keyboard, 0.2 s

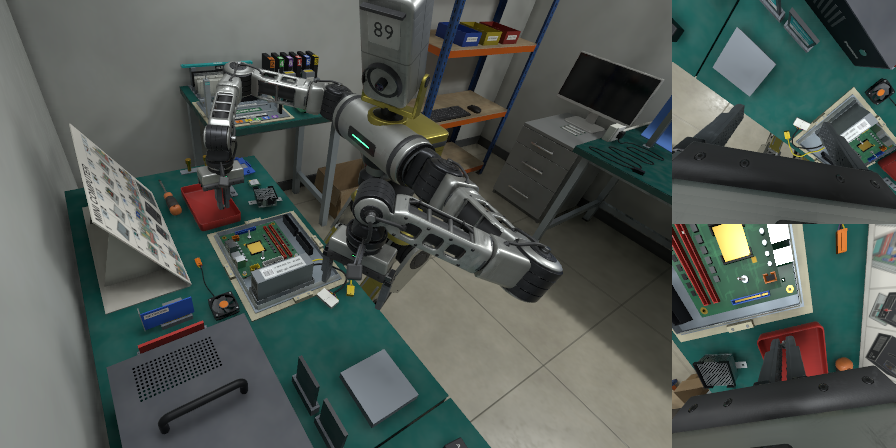R -234 685 848, 0 100 1, -85 0 -53, 8. L 104 557 471, -1 100 0, -88 0 48, 106. Base. Camera 777, 8 64 76, 99 -13 0

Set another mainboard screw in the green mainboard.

R> d9 f7 s40 x8
